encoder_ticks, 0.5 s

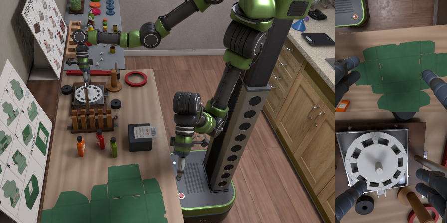R joints 2 42 52 29 -97 90, 698 -215 149, -3 -19 -98, 4 -98 19, 71, tips 0 -44 146, 12 43 147, -12 43 147. L joints 42 10 135 -25 -110 -158, 342 510 322, 0 0 -100, 17 99 0, 90, tips 0 54 145, 12 -53 147, -12 -53 147. Torso joints 747. Base. Camera 550 1103 1170, -17 -70 -69, -98 15 9
2071,2529,2637,2381,943,3067,71,0,-44,146,12,43,147,-12,43,147,2523,2163,3587,1765,796,253,90,0,54,145,12,-53,147,-12,-53,147,747,0,0,2048

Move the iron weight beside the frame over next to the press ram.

2015,2546,2637,2120,773,2653,72,0,-45,145,12,44,147,-12,44,147,2523,2163,3587,1764,796,253,90,0,55,145,12,-53,146,-12,-53,146,747,0,0,2048
